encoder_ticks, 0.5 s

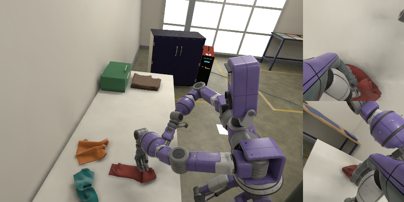R joints 96 74 -98 126 94 -16 -30, 401 -120 83, 15 31 -94, 40 85 34, 36, tips 15 21 124, 21 72 125, 4 72 125, -13 72 122. L joints 101 -4 -91 48 71 -96 -2, 511 20 37, -40 70 -58, -40 44 80, 1, tips 16 -38 124, 21 -54 125, 5 -53 126, -13 -48 122. Torso joints 417. Base. Camera 531 742 991, -1 -84 -54, -99 -5 9
3143,2889,929,3483,3115,1870,1707,36,15,21,124,21,72,125,4,72,125,-13,72,122,3202,2006,1014,2590,2859,953,2022,1,16,-38,124,21,-54,125,5,-53,126,-13,-48,122,417,0,0,2048

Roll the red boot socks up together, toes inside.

3144,2889,928,3484,3114,1870,1709,36,15,21,124,20,73,126,4,72,125,-13,73,122,3203,2021,1021,2621,2857,960,2031,2,15,-35,123,21,-62,125,4,-63,126,-13,-61,122,417,0,0,2048
